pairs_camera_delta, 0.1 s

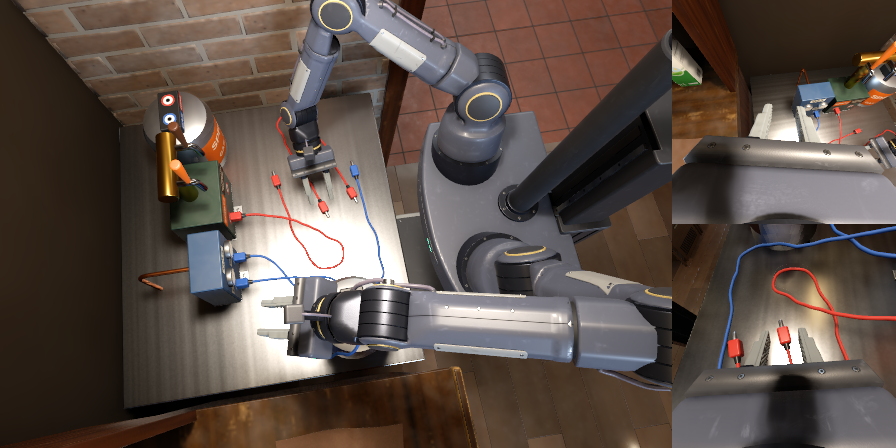R -39 -70 1172, 22 88 43, -96 28 -9, 40. L -107 149 724, -76 14 63, 8 -95 30, 34. Base. Camera 1142, -1 -30 -95

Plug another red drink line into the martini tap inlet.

R: position x=+3 y=+12 z=+14 rotation rx=+0.7 ry=+0.0 rz=+0.2 | L: position x=+0 y=+0 z=+0 | base forward=+0 left=+0 turn_left=+0.0
